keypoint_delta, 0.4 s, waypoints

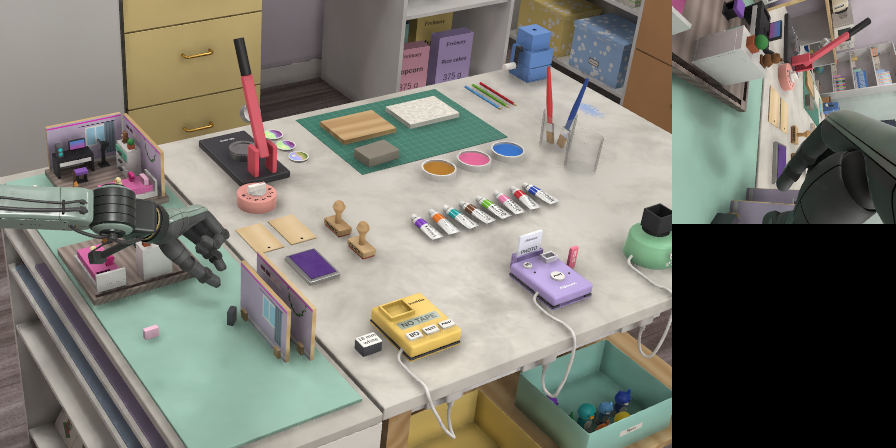R -152 1085 1575, 64 77 -5, 14 -5 99, 13, tips 19 33 149, 21 78 150, 8 53 90, -13 49 80. Camera 1951, 3 53 85, 100 -5 0

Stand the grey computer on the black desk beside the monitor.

R520553490511486483516487473t500499500i500500500m500500500r500500500
